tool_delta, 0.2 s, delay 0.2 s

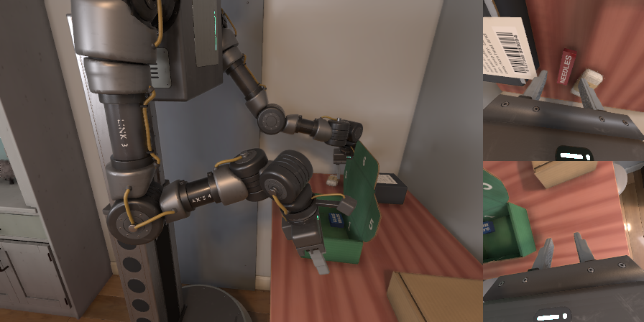R 165 385 406, 41 91 2, -16 10 -98, 40. L 441 457 943, 20 97 15, -93 14 34, 61. Base. Camera 513, 0 38 92, 100 0 0

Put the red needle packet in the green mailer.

R501500501500500500500 L499500523500500498482 B500500499
